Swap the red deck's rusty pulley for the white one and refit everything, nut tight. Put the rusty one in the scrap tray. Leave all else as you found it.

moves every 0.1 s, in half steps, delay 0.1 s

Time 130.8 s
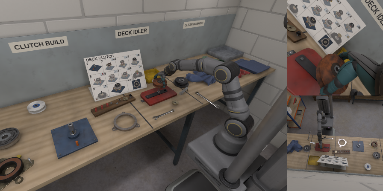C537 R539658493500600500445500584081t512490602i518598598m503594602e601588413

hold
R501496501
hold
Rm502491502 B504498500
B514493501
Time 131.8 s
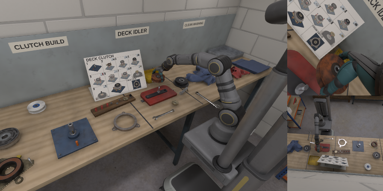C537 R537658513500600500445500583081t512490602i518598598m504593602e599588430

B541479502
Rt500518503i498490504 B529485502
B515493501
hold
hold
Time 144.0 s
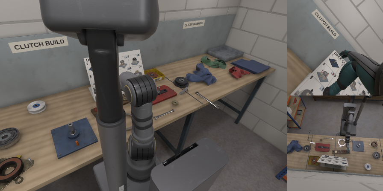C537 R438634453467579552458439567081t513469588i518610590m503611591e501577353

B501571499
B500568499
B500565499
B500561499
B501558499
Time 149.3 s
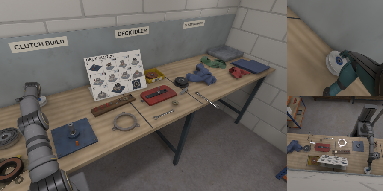C537 R342678444493600497444499583081t513469588i518610590m503611591e403625359

R503520500
hold
hold
Rm500499500
hold
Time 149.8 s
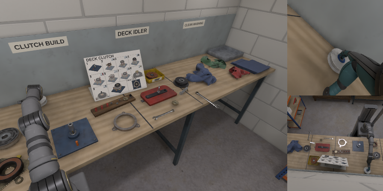C537 R342681444491599496445498583081t513469588i518610590m503612590e403625359

R501504499
Rm500498501
hold
Rm500498502
R506502494
R513502482m500497502
R520502469
R526502461m500496503
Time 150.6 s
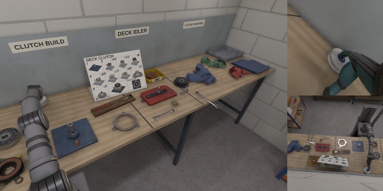C537 R343682443491599496445498583081t513469588i518610590m504613589e403623358

R528500459
R529500458
R528502459m500495503
R528500459m499494503
R526502461m499493503
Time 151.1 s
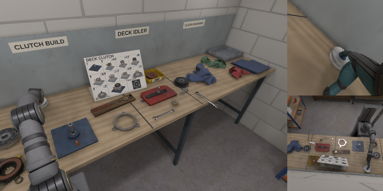C537 R347682436491600496445498583081t513469588i518610590m504614590e406609353

R528502462
R522502471
R514500480496500499500m500497502
hold
hold
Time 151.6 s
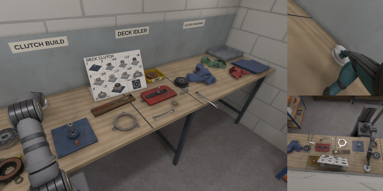C537 R352682428491599496445498583081t513469588i518610590m503611591e409602349

R501502501
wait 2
R498488507500500500500m500496502
R494476514501500499500
R481476535506500500500m500496502
R469486555510500499500m500501500
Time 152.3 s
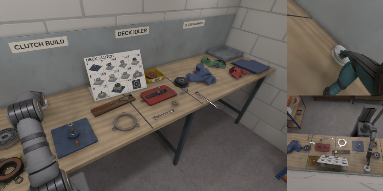C537 R352681429491600495445499583081t513469588i518610590m503609592e409602349

R459498573513500499500m500503499
R456504581516500499500
R456506581517500497500
R458508577517502497500
R466514560
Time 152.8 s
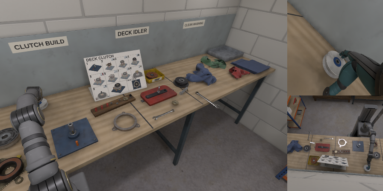C537 R346679441492600502444494583081t513469588i518610590m503610591e403616355

R477522536507500499500
R490528515
R500530503499500499500
R509520489497500497500
R516510479493500496500
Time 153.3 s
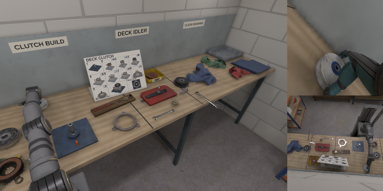C537 R340684450494600508445490583081t513469588i518610590m503611591e402636360

R520498469492500494500
R523496466490500493500
R525496465490500493500
R522496468492500494500
R516496476493500496500i499497502
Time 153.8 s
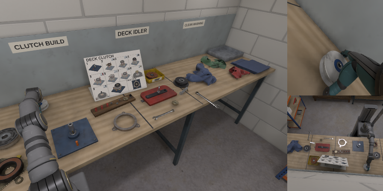C537 R344685445498600503444497583081t513469588i518612588m503611591e401624357

Ri499497503
hold
Ri500497503
Ri500496503
hold
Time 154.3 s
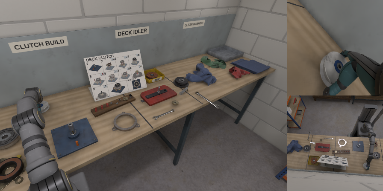C537 R346685442500600500444500583081t513469588i518611589m503611591e401620356

hold
R500498506
R498494510i500498501
hold
hold
Ri500502499
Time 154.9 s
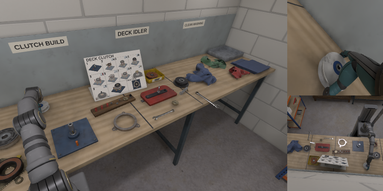C537 R346684443500600500444501583081t513469588i518608591m503611591e401622357

R500498500501500501500
Ri500502499
hold
hold
Rt500504505i500494505m500494504
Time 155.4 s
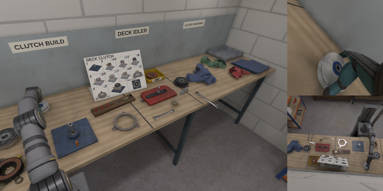C537 R345684443500600500444500583081t513469588i518610590m503611591e401622357

hold
Rt500504504i500493505m500495504
Rt500503503i500495504m500495504
Ri500498501m500496504
Rt500502501m500495503
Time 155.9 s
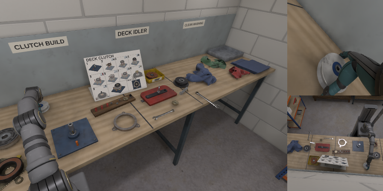C537 R345684443500600500444500583081t513474594i518604595m503603597e401622357

Rt500503502m500495504
Rt500503502m500494503
Rm500495503
Rt500503502m500499501
Rt500503502
Rt500503502
Rt500504502
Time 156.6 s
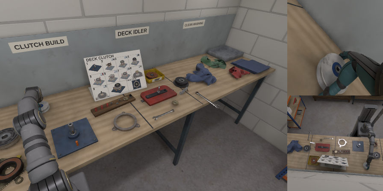C537 R345684443500600500444500583081t513480598i518603595m503598602e401622357

hold
Rt500503501m500500499
hold
hold
Rt500501501
Rt500499500
Rt500503501i500495502m500497501
Rt500502501i500496502
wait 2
Rt500502500
hold
Rt500502501i500497502
Rm500498501
hold
Rt501503501
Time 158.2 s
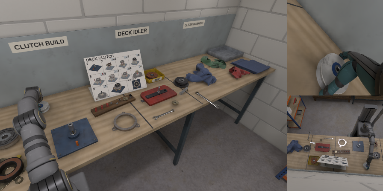C537 R345684443500600500444500583081t513486601i518601597m503595602e401622357

hold
Rt501502500i500498501
Rt499500500i500499500m500499500
Rt499498500i500501500m500501500
Rt499497499i500502499m500502499
Rt500498499i500502498m500503498
Rt500498499i500502498m500503498
Rt501494496i500506495m500508494
Rt499488491i500507495m500512491
Rt500489491
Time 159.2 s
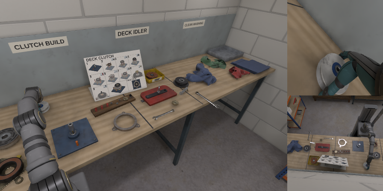C537 R345684443500600500444500583081t512481599i518605594m503600599e401622357

Rt500492493
Ri500501499
Rt501498498m500501499
hold
hold
hold
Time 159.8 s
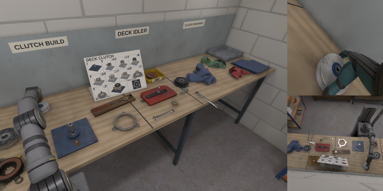C537 R345684443500600500444500583081t513469589i518610590m503611591e401622357

R501498499
hold
hold
R501498499
hold
hold
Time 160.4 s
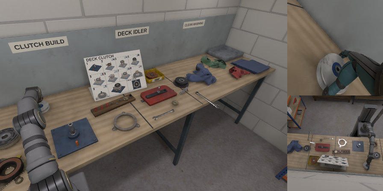C537 R346684443500600500444500583081t513469589i518610590m503611591e401621356

hold
Rt500504504i500495504m500495504
hold
Ri500495504m500496504
Rt500503502i500496504m500496504
Ri500496504m500496504
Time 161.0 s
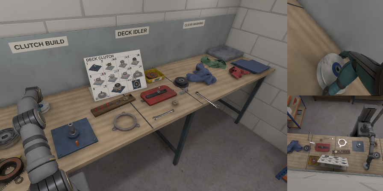C537 R346684443500600500444500583081t513472593i518605594m503606595e401621356

Rt500502502i500495504m500495504
Rt500503502i500497501m500494504
Rt500503502m500494503
Rt500503502i500499500m500494503
Rt500504502m500495503
